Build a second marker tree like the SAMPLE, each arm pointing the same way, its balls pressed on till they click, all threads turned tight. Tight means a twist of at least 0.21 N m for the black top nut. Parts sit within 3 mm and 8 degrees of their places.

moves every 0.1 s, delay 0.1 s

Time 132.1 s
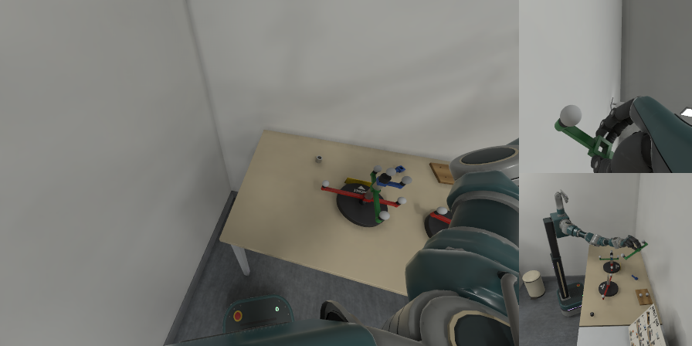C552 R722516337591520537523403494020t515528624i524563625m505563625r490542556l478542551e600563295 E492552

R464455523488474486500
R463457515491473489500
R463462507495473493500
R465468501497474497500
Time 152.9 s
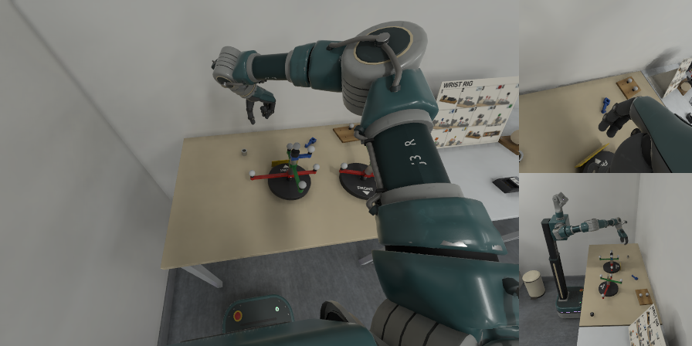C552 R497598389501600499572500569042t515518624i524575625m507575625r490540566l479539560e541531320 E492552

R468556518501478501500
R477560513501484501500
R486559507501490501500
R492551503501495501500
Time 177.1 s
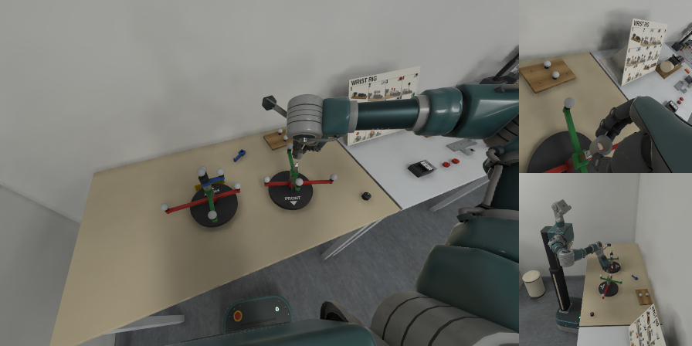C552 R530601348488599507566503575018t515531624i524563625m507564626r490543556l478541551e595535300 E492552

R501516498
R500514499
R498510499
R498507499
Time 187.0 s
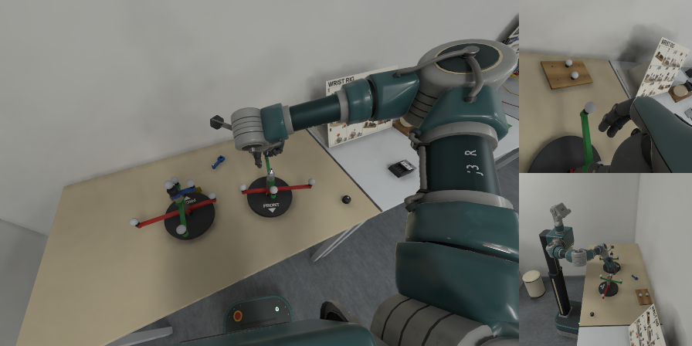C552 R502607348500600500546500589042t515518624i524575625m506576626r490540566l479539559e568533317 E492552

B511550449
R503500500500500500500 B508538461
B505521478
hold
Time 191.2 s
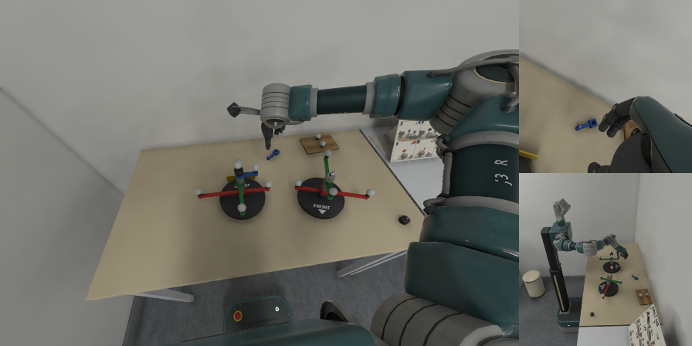C552 R507604366500600500507500600042t515518624i524575625m506576626r490540566l479539559e579535310 E492552

hold
R499490498
R499480499
R499471499
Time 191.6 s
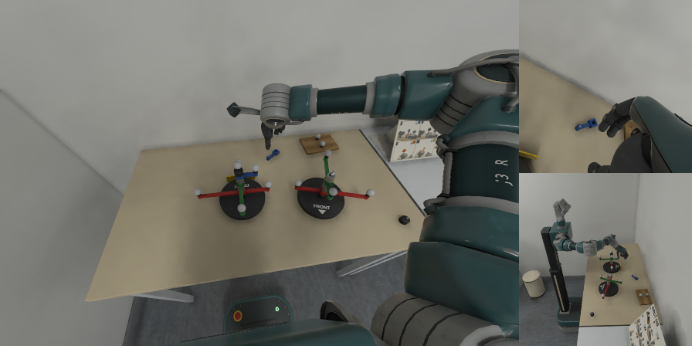C552 R507603365500600500506500600042t515518624i524575625m506576626r490540566l479539559e580534310 E492552

R499472499
R499487498
R499504498
R499510499
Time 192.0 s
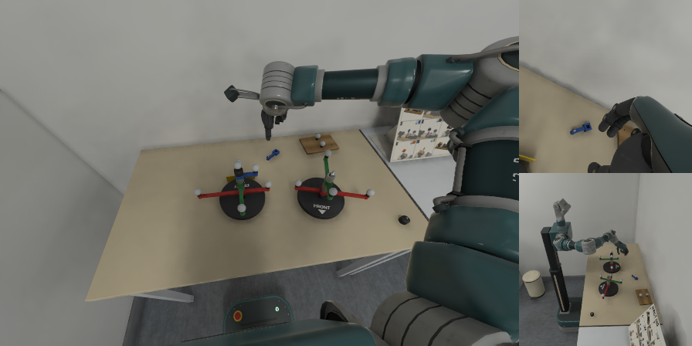C552 R507593366500600500506500600042t515518624i524575625m506576626r490540566l479539559e580530309 E492552

R499505499
hold
hold
hold
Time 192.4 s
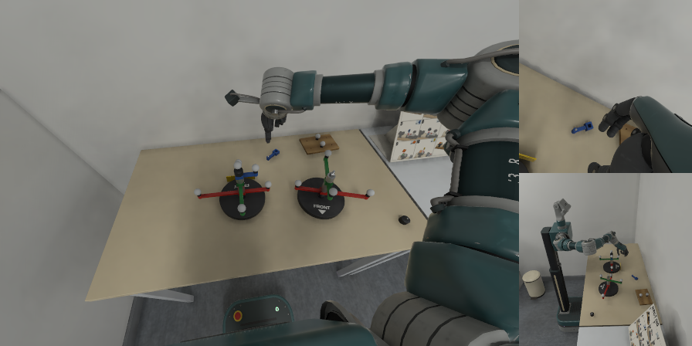C552 R507596365500600500506500600042t515518624i524575625m506576626r490540566l479539559e580532309 E492552

B497498505
B489493519
B478486539
B470479554
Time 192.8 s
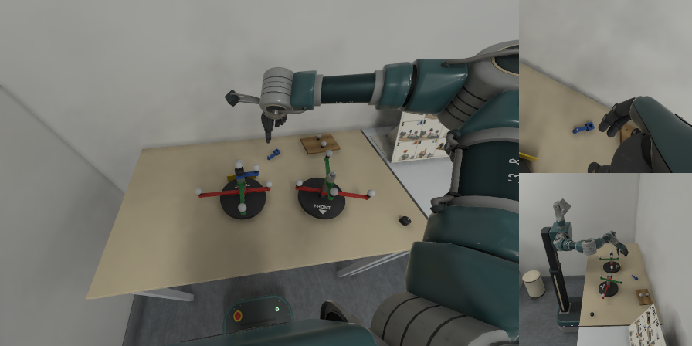C552 R507596365500600500506500600042t515518624i524575625m506576626r490540566l479539559e581532308 E492552

B466477559
B469479553
B478486539
B490493519
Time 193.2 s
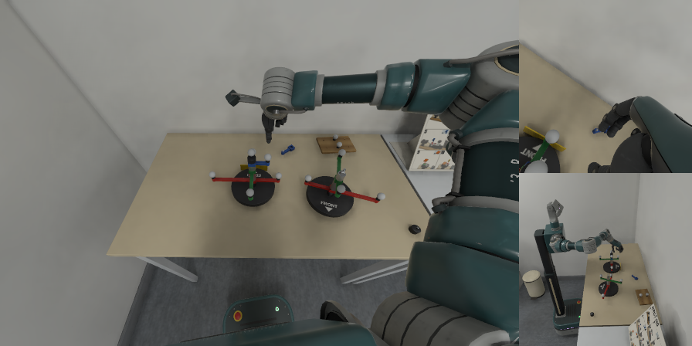C552 R507596365500600500506500600042t515518624i524575625m506576626r490540566l479539559e580532310 E492552

hold
hold
hold
hold
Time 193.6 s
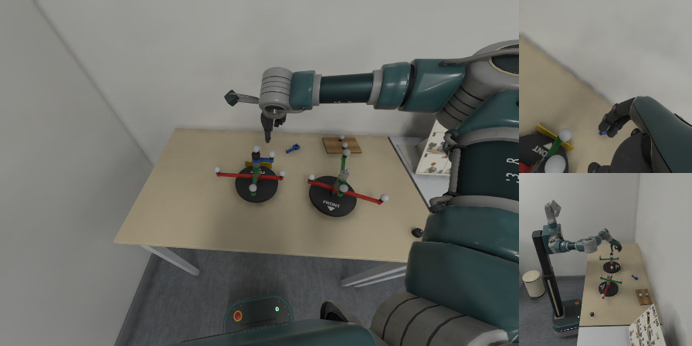C552 R506596366500600500506500600042t515518624i524575625m506576626r490540566l479539559e580532309 E492552

hold
hold
hold
hold
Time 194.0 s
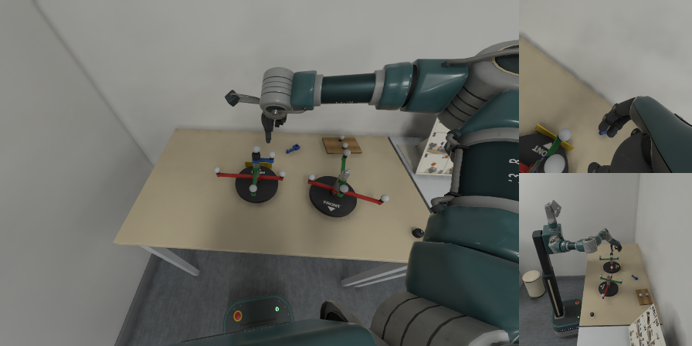C552 R507596365500600500506500600042t515518624i524575625m506576626r490540566l479539559e580532309 E492552

hold
hold
R499493498
R499487498
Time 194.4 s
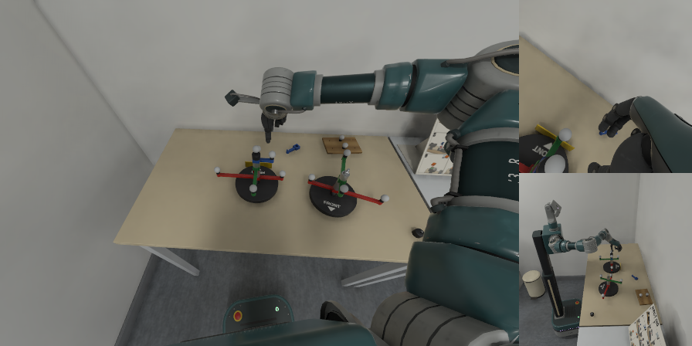C552 R507596365500600500506500600042t515518624i524575625m506576626r490540566l479539559e580532309 E492552

hold
R499498499
R499507499
R499510499
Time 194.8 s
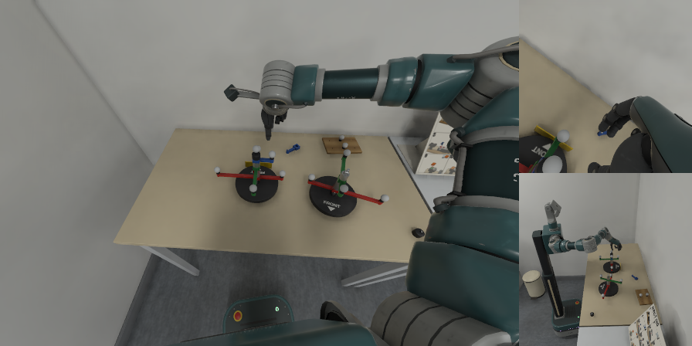C552 R507593366500600500506500600042t515518624i524575625m506576626r490540566l479539559e580530309 E492552

R499507499
hold
R499500498
hold
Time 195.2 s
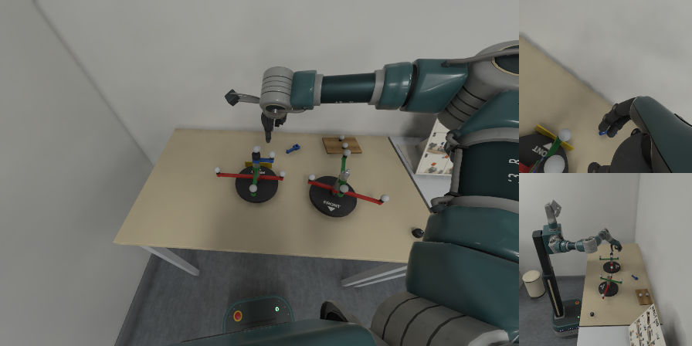C552 R507596366500600500506500600042t515518624i524575625m506576626r490540566l479539559e580532309 E492552

hold
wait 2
B502495500
B504487500
B508477501
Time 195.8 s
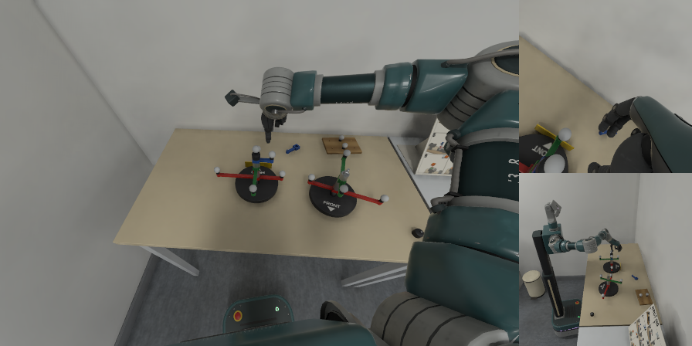C552 R507596366500600500506500600042t515518624i524575625m506576626r490540566l479539559e581532309 E492552

B510468501
B513460502
B515453502
B517449502
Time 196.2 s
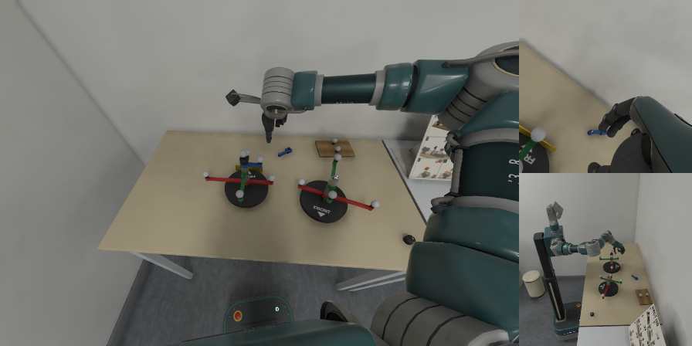C552 R507596366500600500506500600042t515518624i524575625m506576626r490540566l479539559e579532308 E492552

B517448502
B517448502
B516450503
B515453502
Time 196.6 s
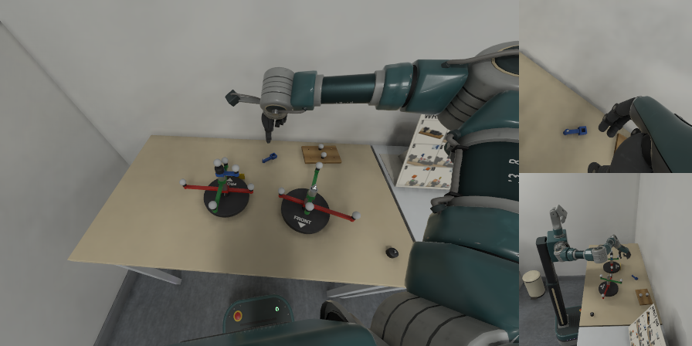C552 R507596365500600500506500600042t515518624i524575625m506576626r490540566l479539559e578532308 E492552

B513458502
B511465501
B508474501
B506483501
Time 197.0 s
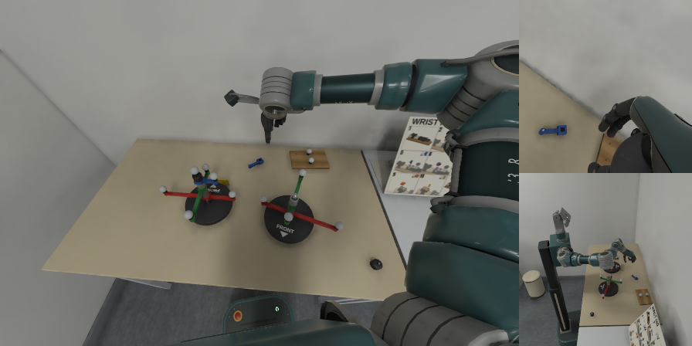C552 R506596365500600500506500600042t515518624i524575625m506576626r490540566l479539559e578532308 E492552

hold
hold
hold
hold
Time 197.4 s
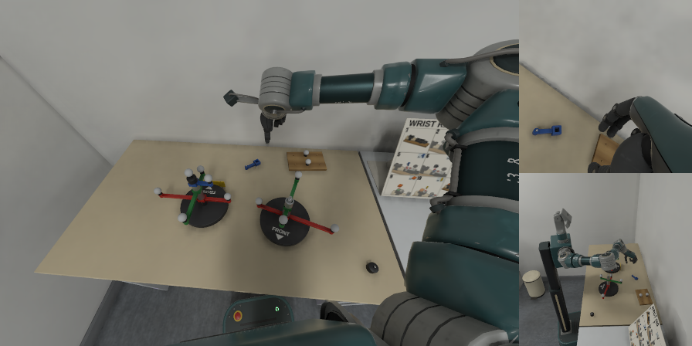C552 R506596365500600500506500600042t515518624i524575625m506576626r490540566l479539559e580532309 E492552

hold
hold
hold
hold
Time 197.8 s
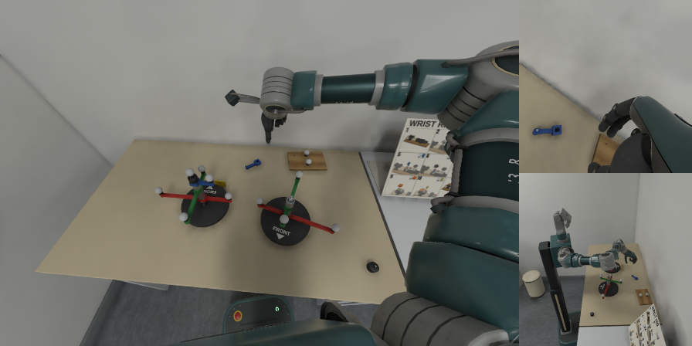C552 R507596365500600500506500600042t515518624i524575625m506576626r490540566l479539559e580532309 E492552

hold
R497507503500496500500
R495517509500491500500
R492528515500485500500
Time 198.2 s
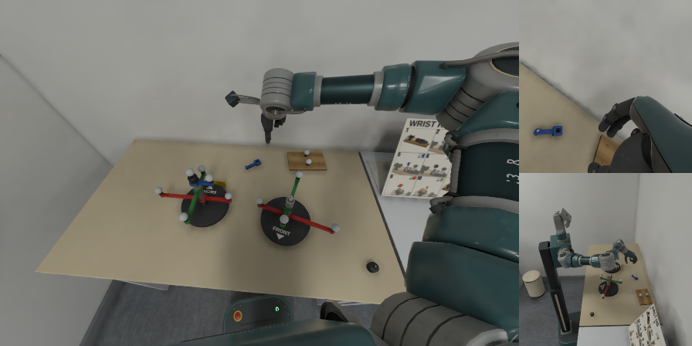C552 R506598367500600500503500600042t515518624i524575625m506576626r490540566l479539559e580532309 E492552

R489534520500481500500
R487541522500478500500
R486544524501477500500
R486546523501477500500
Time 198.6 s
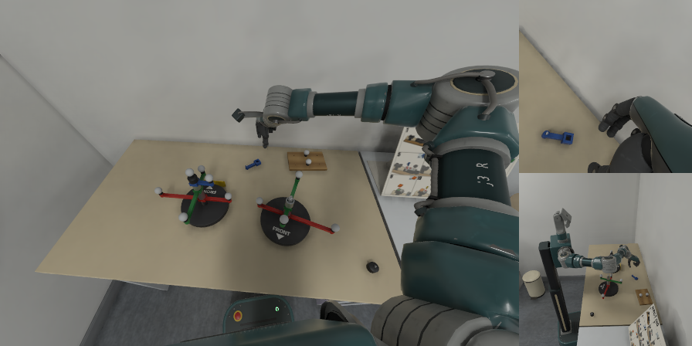C552 R502612375500600499477501597042t515518624i524575625m506576626r490540566l479539559e578540312 E492552

R486546522501478500500
R488544517501482501500e482524510
R491540512501487501500
R495531506501492501500
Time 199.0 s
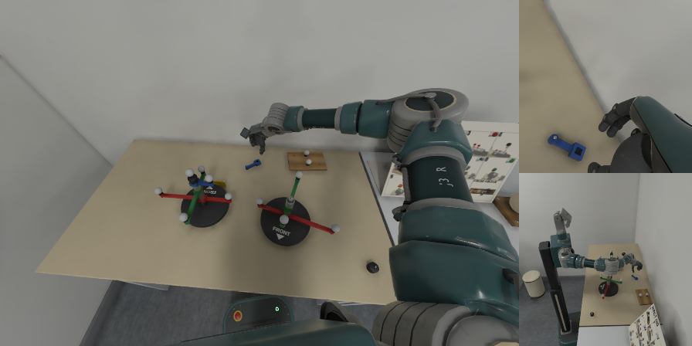C552 R498631383500600499451501587042t515518624i524575625m506576626r490540566l479539559e572550316 E492552

R497522502501496500500
R499511500
hold
R499500499
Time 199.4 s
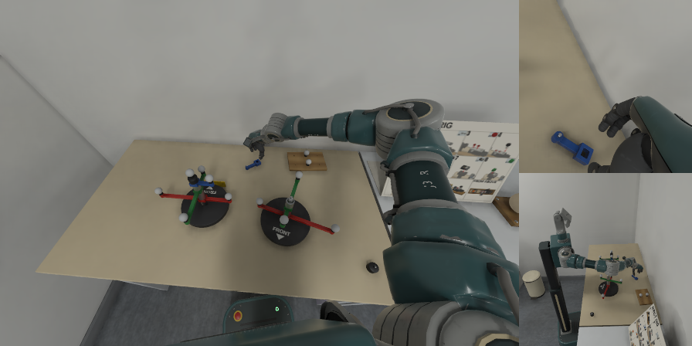C552 R497639385500600500446500584042t515518624i524575625m506576626r490540566l479539559e569556318 E492552

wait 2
R499507499
R499515500
R500523500
R500525501
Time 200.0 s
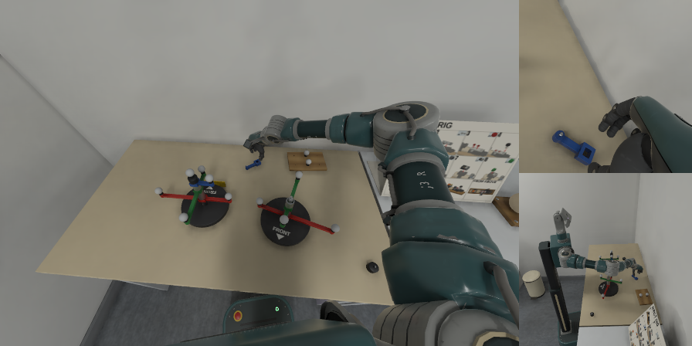C552 R497642385500600500447500584042t515518624i524575625m506576626r490540566l479539559e568558318 E492552

R499524500
R499521499500500500500
R499515499
R499511498
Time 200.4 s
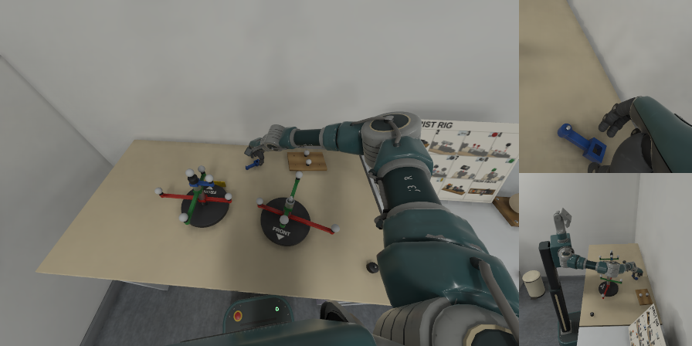C552 R497651386500600500447500585042t515518624i524575625m506576626r490540566l479539559e565563318 E492552

R499504499
hold
hold
hold
Rt500505500i500496500m500495500
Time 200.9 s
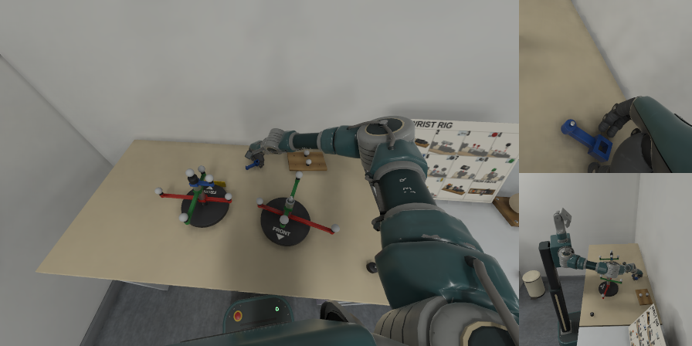C552 R497654386500600500447500585042t515518624i524575625m506576626r490540566l479539559e564565318 E492552

hold
Rt500505500i500496500m500495500
Rt500504500i500496500m500495500
Rt500504500i500496500m500495500
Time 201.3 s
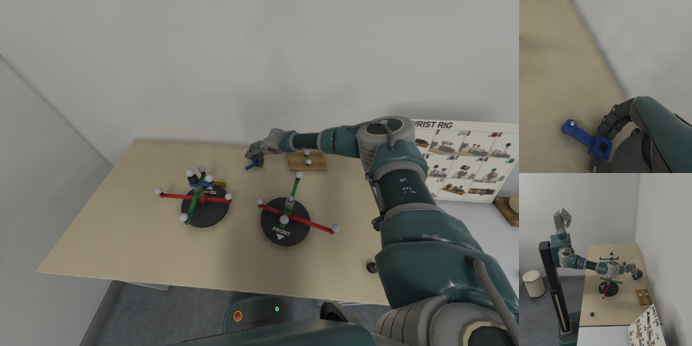C552 R497654386500600500447500585032t515523624i523570625m506570626r490540566l479539559e564565318 E492552

Rt500504500i500496500m500495500
Rt500504500i500496500m500494500
Rt500505500i500496500m500494500
Rt500499500i500496500m500500499
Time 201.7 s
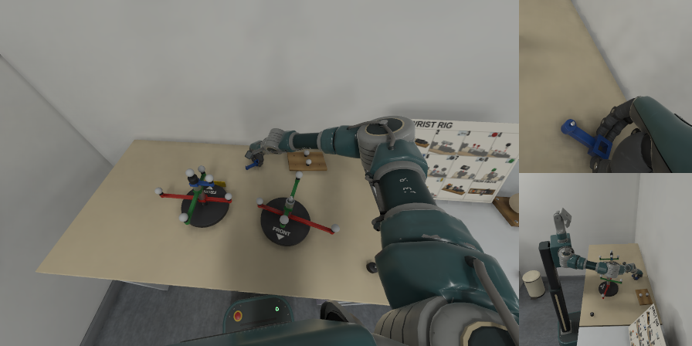C552 R497654386500600500447500585024t515527625i524566625m506565626r490540566l479539559e564565318 E492552

Rt500506498i500499499m500497498
Rt501516495i499495498m500492496r500501498l500500498
Rt502525492i499491497m500488496r500500497l501500497
Rt502526491i498488497m500486495r500500497
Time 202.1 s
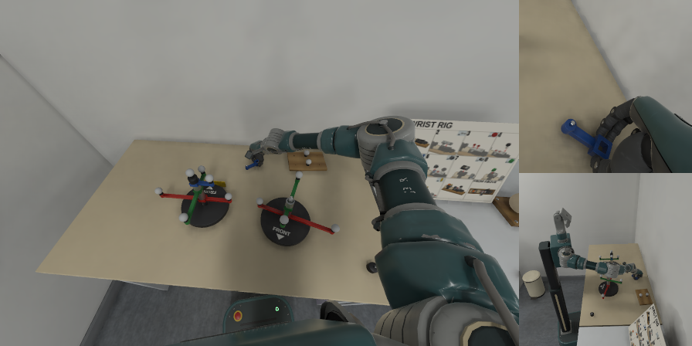C552 R497654386500600500447500585021t515528624i524565625m506564625r490540565l479539558e564565318 E492552

Rr500500497l501501497
Rr500500497
Rr500500497l500500498
Ri499489496r500500497l500500498
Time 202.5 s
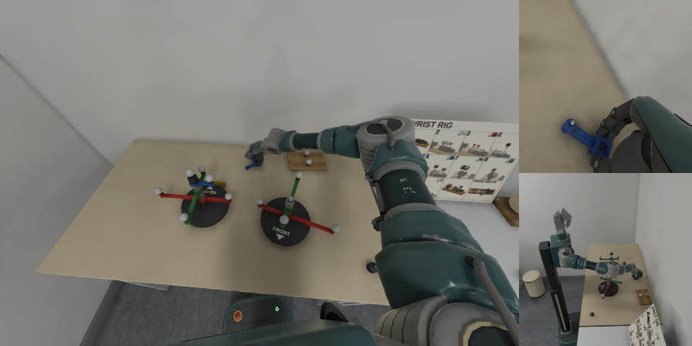C552 R497654386500600500447500585020t516529624i523564625m507564626r490540561l479540555e564565318 E492552

R499498498
R498489497500502500500r500501497l500501498
R497476495500503500500
R493462489500507500500
